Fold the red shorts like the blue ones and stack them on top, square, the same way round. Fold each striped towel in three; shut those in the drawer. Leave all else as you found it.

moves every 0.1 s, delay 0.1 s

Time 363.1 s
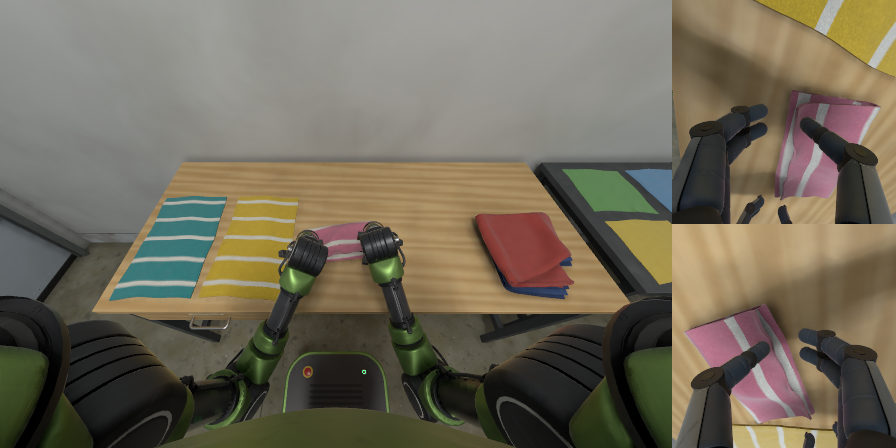C555 R526670335500599511488511401031t500476644i512524646m488524646e554660243 L479670327500599511480489597035t500527645i512474647m488474647e445660240 E500554

R495504446494505500500t500498501 L486504463494503501500
R495504446493505500500 L486504463494503501500
R495504449493505501500 L487504465494503500500
R497503463495504500500 L491503475495502500500
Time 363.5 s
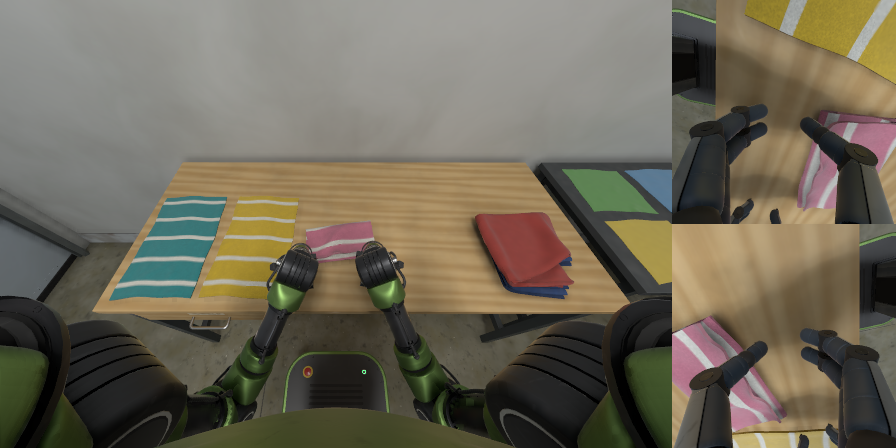C555 R524672317500600505482505402036t500473645i512526646m488526646e560660233 L475671315500600504483496598036t500527645i512474647m488474647e440660231 E500554

L495502486
hold
hold
hold
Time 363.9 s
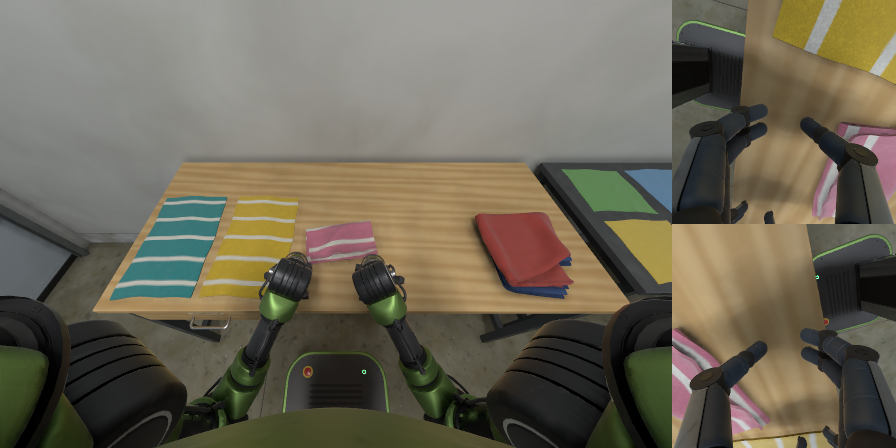C555 R524673308501600501478501402036t500473646i512526646m488526646e563659229 L473672309500600500485500599036t500527645i512474647m488474647e437659227 E500554

hold
L500499499 B500503500
B500510500
B500522500
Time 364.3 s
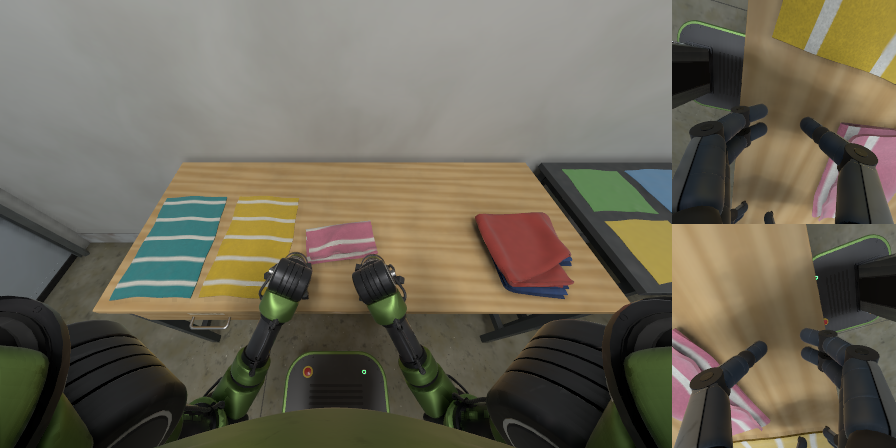C555 R524673308500600500478500402036t500473646i512526646m488526646e563659229 L473672309500600500485500599036t500527645i512474647m488474647e436659227 E500554

R497499499500500500500 B499534500
B499545500
B499553500
B499559499
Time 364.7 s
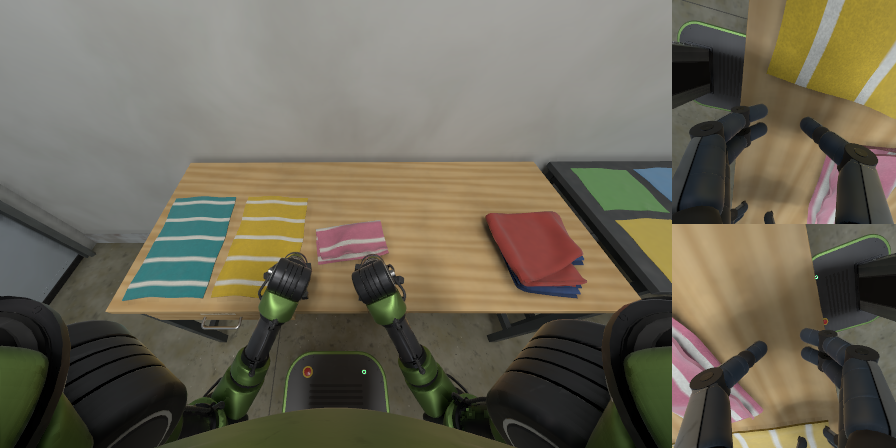C555 R523673308500600500478500402036t500473646i512526646m488526646e562659229 L472672309500600500485500599036t500527645i512474647m488474647e436659227 E500554

B499564499
B499567499
B499567500
B499564500
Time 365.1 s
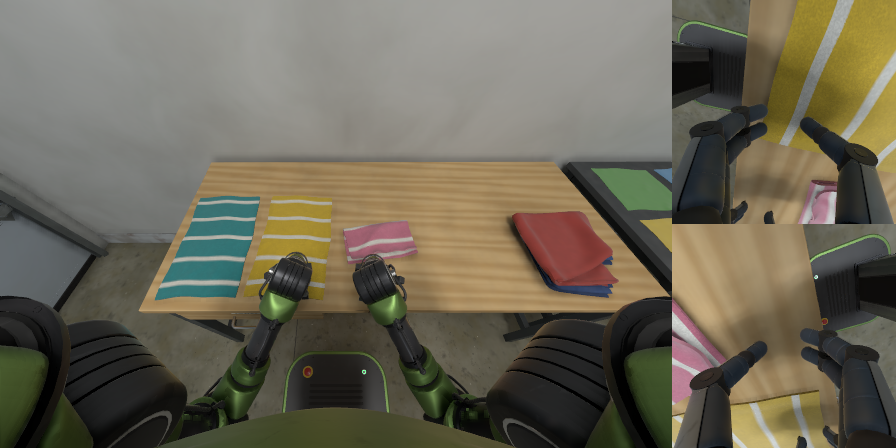C555 R524673308500600500478500402036t500473646i512526646m488526646e563659229 L473672309500600500485500599036t500527645i512474647m488474647e437659227 E500554

B500560500
B500554499
B499547500
B499537500
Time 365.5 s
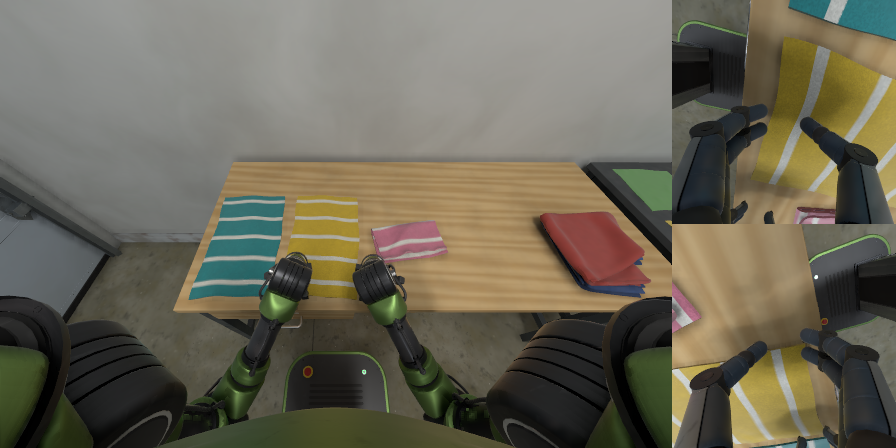C555 R524672308501600500478500402036t500473646i512526646m488526646e564659229 L473672309500600500485500599036t500527645i512474647m488474647e438659227 E500554

B500526500
B500513500
hold
hold
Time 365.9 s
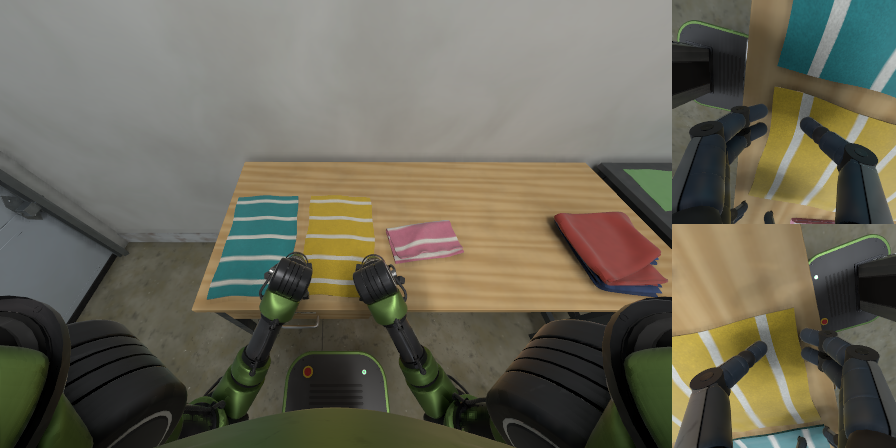C555 R525672308501600500478500402036t500473646i512526646m488526646e565659229 L474672309501600500485500599036t500527645i512474647m488474647e439659227 E500554

hold
hold
hold
hold
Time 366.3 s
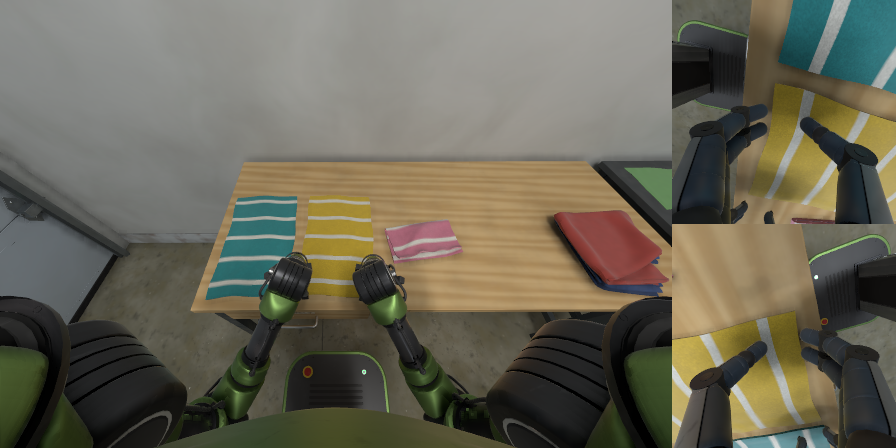C555 R523673308500600500478500402036t500473646i512526646m488526646e563659229 L472672309500600500485500599036t500527645i512474647m488474647e436659227 E500554

hold
hold
R500507500500499500500 L500507500
R498514502500498500500 L500514501
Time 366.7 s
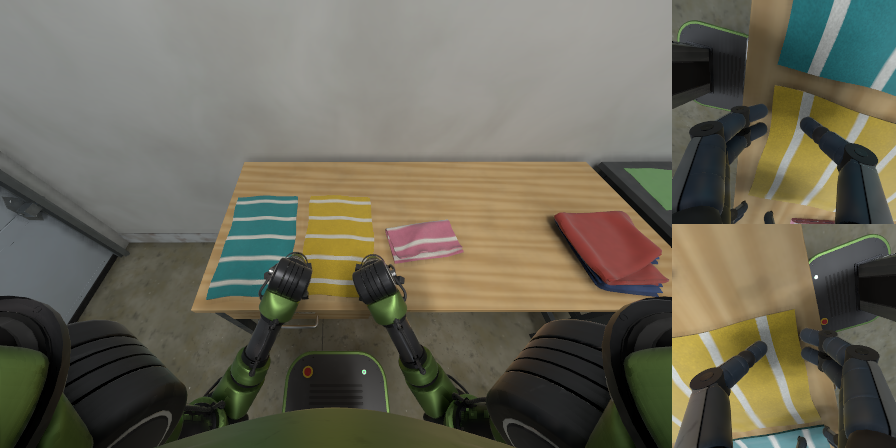C555 R524673308500600500478500402036t500473646i512526646m488526646e563659229 L473672309500600500485500599036t500527645i512474647m488474647e437659227 E500554

R497520503500497500500 L499520502
R497521503500496500500 L500522503
R498519502 L500520502
R499516501 L500516500
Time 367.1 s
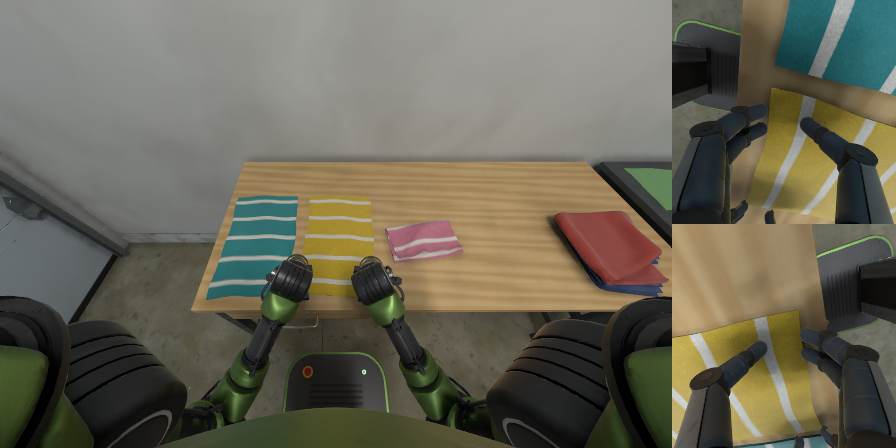C555 R523678309500600500481500402036t500473646i512526646m488526646e564659228 L473678310500600500485500599036t500527645i512474647m488474647e436659225 E500554

R500510500 L500510499
R500505499
Rm500500501
hold
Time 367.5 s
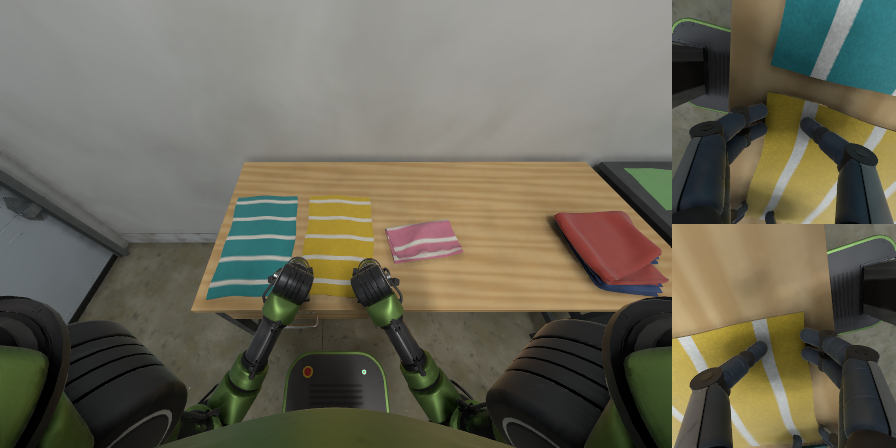C555 R523682309500600500483500402036t500473646i512526646m488526646e565659227 L473682310500600500485500599036t500527645i512474647m488474647e435658224 E500554

Rm500500501
hold
R501503500t500505500i500496501m500495501 L500501501t500499500i500501500m500501500
R501503502m500495500 L499501502t500491497i500508498m500508498
R501503503t500502500i500499500m500499500 L499501503t500482494i500514496m500514496
Rt500509497i500493498m500493498 Lt500477491i500518494m500518494
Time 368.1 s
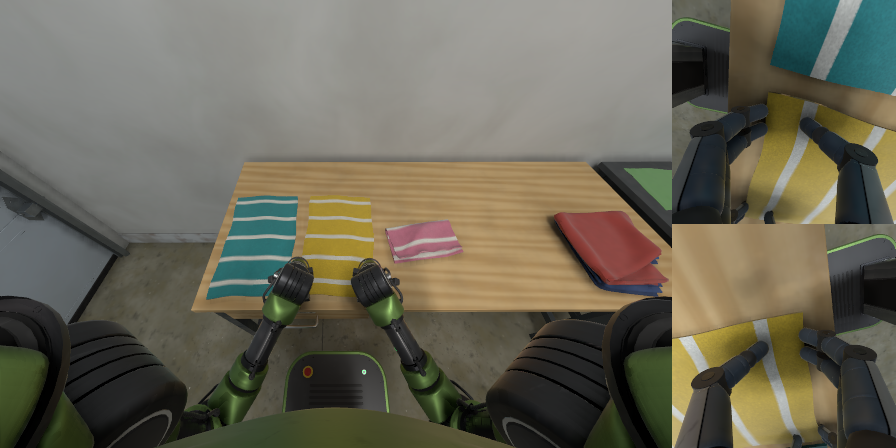C555 R523682310500600500483500402032t500475646i512524647m488524647e565659227 L473682311500600500485500599032t500525645i512476646m488476646e435658224 E500554

Rt500516494i500487496m500487496 Lt500483494i500514496m500514496
Rt500517494i500486496m500486496 Lt500494499i500507499m500507499
Rt500510497i500491498m500491498 Lt500500502i500502501m500501501
Rt500502500i500497500m500497500 Lt500502502i500500501m500500501
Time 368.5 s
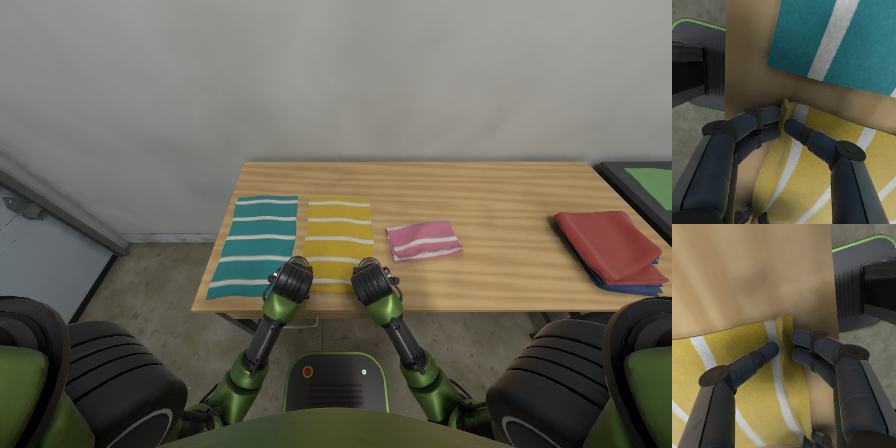C555 R523682310500600500483500402008t500489641i512513644m488514643e565659227 L472682311500600500485500599002t500508640i512489643m488489643e436658224 E500554

Rt500498502i500500501m500501502 Lt500503502i500499501m500499501
Rt500500501i500499500m500500501 L500500500t500502502i500500501m500500501
R501500501t500502500i500497499m500498500 L500500502
R501500503t500502500i500497500m500498500 L500500503
Ri500498500m500499500 L500500503t500502501
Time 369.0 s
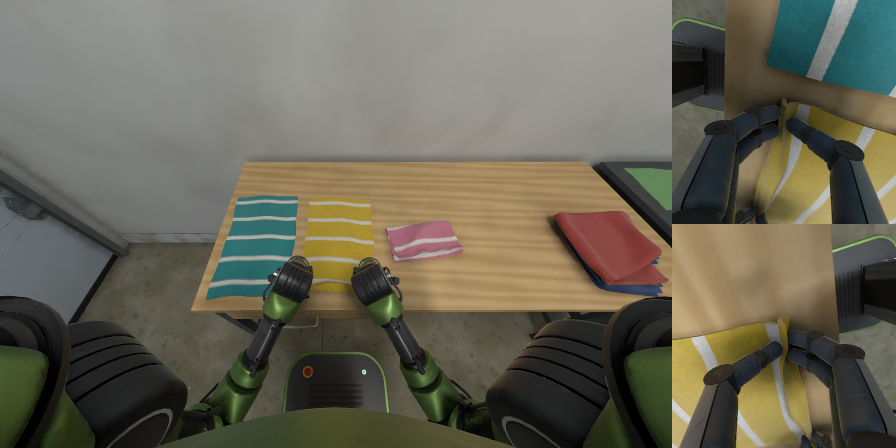C555 R523682310500600500483500402004t500490642i512512644m488511644e565659227 L472682311500600500485500599005t500511643i512488645m488488645e436658224 E500554

Rt500500501m500500501 Lt500503502i500499501m500499501
Rt500498501i500500501m500501501
Rt500497502i500501501m500502502 Lt500503502i500499501m500499501
Rt500496502
Ri500501501
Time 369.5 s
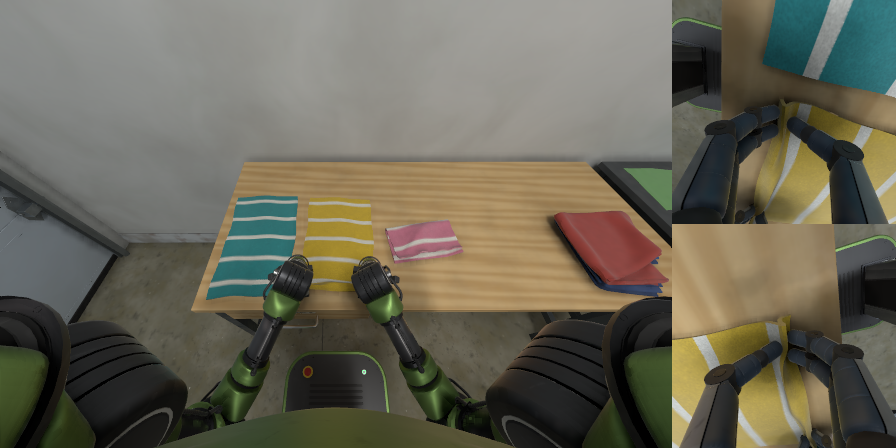C555 R523682311500600500483500401005t500490643i512512645m488511645e564659227 L472682312500600500485500599008t500512644i512487646m488487646e436659225 E500554

Rt500499501i500500501m500501501 Lt500501501i500501500m500501500
R500501501t500506498i500495499m500496499 L499501501t500496498i500505498m500505498
R501502503t500514494i500489496m500490496 L499501502t500489495i500510496m500510496
Rt500516492i500486494m500487495 L499501502t500486493i500513495m500513495
Rt500513494i500488495m500489496 Lt500489495i500510496m500510496
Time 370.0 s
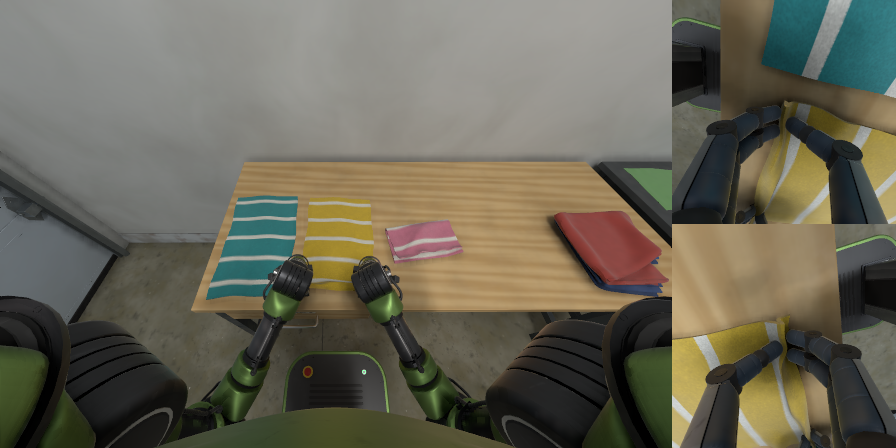C555 R523682311500600500483500401002t500491643i512511645m488509645e564659228 L472682312500600500485500599002t500509643i512490645m488490645e436659225 E500554

Rt500511495i500490496m500491497
Rt500510495i500491497m500492497 L500500500
Rt500510496i500492497m500493497 Lt500490496m500508497
Rt500509496 Li500509497
Rt500514493i500489495m500489495 Lt500486493i500513495m500512495
Rt500516492i500487495m500487495 Lt500484492i500514494m500513494
Lm500514494
hold
Ri500486494 Li500514493
Rt500516491m500487494
hold
Li500514494
R500500500 L500499500
R501494503500501500500 L500493503
